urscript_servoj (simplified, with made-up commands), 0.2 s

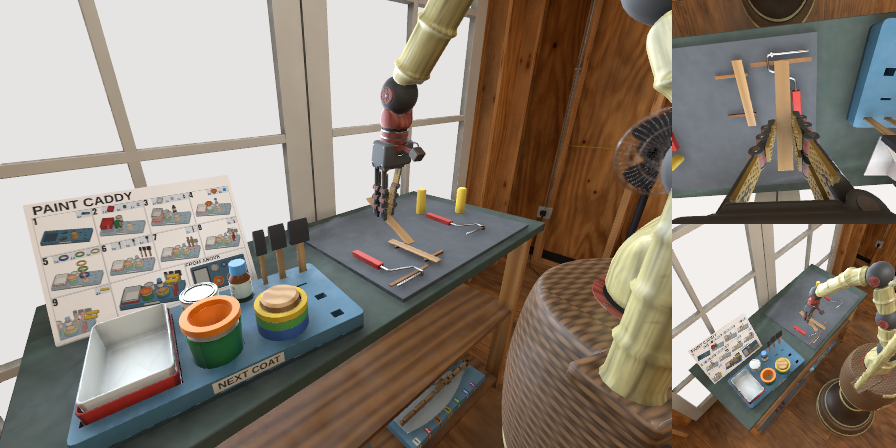R joints -21 25 -3 121 -1 30 4, 533 195 1012, 12 4 -99, -32 95 0, 24. Torso joints 267. Base. Camera -153 516 1278, 89 -24 -38, -27 -96 -4
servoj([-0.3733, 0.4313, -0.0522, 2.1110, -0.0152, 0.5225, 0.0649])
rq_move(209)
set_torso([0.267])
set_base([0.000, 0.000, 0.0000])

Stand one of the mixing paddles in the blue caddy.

servoj([-0.4821, 0.3319, -0.0211, 2.2301, -0.1560, 0.3535, 0.3177])
rq_move(255)
